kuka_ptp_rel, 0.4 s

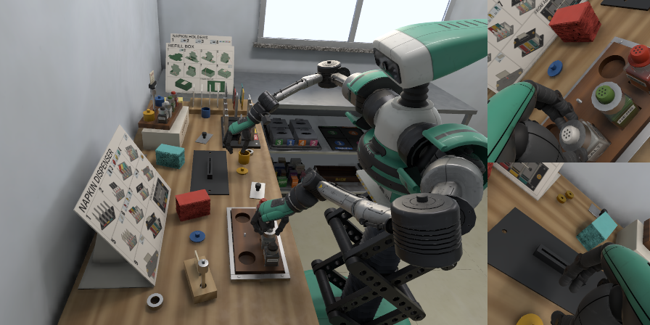R joints 87 85 -91 123 55 -53 51, 478 -317 111, 0 0 -100, 100 -1 0, 30, tips 15 24 124, 24 69 126, 6 69 125, -10 40 66, -22 39 59. L joints 112 51 -125 135 39 -56 85, 409 93 79, 0 0 -100, -95 31 0, 30, tips 17 -24 124, 24 -70 125, 6 -68 125, -10 -43 56, -22 -42 51. Torso joints 237. Base. Camera 587 791 751, -11 -84 -53, -99 8 7

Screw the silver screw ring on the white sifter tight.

R: PTP_REL {A1 0.01, A2 0.01, A3 0.01, A4 0.06, A5 -0.03, A6 -0.04, A7 0.04}
R: GRIP(30.3)
L: PTP_REL {A1 0.10, A2 0.32, A3 -0.16, A4 0.07, A5 -0.06, A6 0.57, A7 -0.67}
L: GRIP(36.5)
L: SET_thumb({thumb_x 2.7, thumb_y 35.0, thumb_z 12.4})
L: SET_index({index_x 2.0, index_y -20.1, index_z 5.2})
L: SET_middle({middle_x -0.3, middle_y -17.2, middle_z 5.8})
